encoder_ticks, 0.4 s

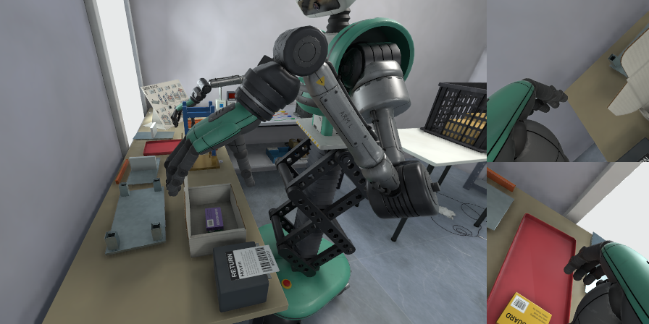R joints 52 60 -58 90 50 -50 34, 580 -337 126, 2 0 -100, 100 -1 2, 66, tips 15 6 124, 21 87 125, 4 87 125, -12 88 122, -27 86 110. L joints -1 45 41 124 58 -99 0, 382 448 302, 0 0 -100, -100 0 0, 96, tips 15 12 123, 21 -106 124, 4 -106 125, -13 -107 122, -28 -104 102. Torso joints 285. Base. Camera 361 753 501, -7 -88 -47, -100 6 4
2635,2736,1393,3074,2618,1476,2431,66,15,6,124,21,87,125,4,87,125,-12,88,122,-27,86,110,2042,2556,2516,3458,2705,921,2051,96,15,12,123,21,-106,124,4,-106,125,-13,-107,122,-28,-104,102,285,0,0,2048

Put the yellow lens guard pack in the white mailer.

2579,2736,1386,3065,2556,1524,2496,66,15,6,124,21,88,125,4,87,125,-12,88,122,-28,89,109,2042,2556,2516,3458,2705,921,2051,96,15,12,123,21,-106,124,4,-106,125,-13,-107,122,-28,-104,102,285,0,0,2048
